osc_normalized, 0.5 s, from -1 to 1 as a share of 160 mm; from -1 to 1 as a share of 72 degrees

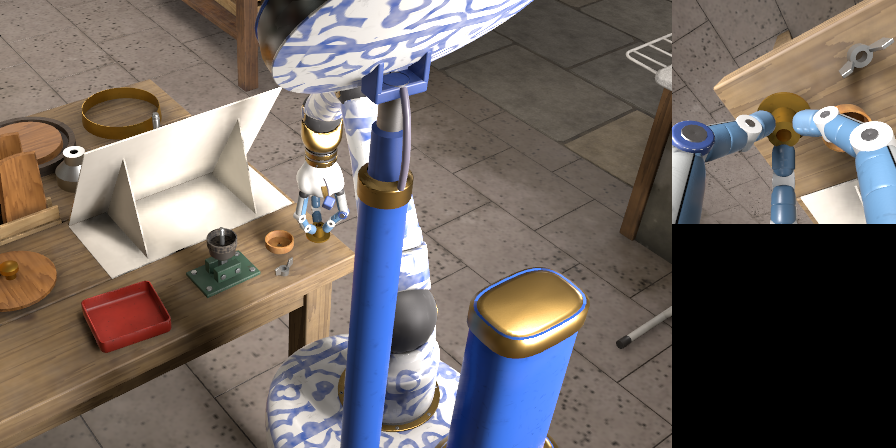R 475 -147 881, -2 0 -100, 81 58 -1, 17, tips 0 -16 145, 14 8 145, -15 8 145. Base. Camera -637 643 1968, 63 -47 -62, -57 -82 4

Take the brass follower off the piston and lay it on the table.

[-0.009, -0.026, -0.279, 0.000, 0.000, 0.000, 0.97, 0.000, 0.000, 0.000, 0.000, 0.000, 0.000, 0.000, 0.000, 0.000, 0.000, 0.000, 0.000]
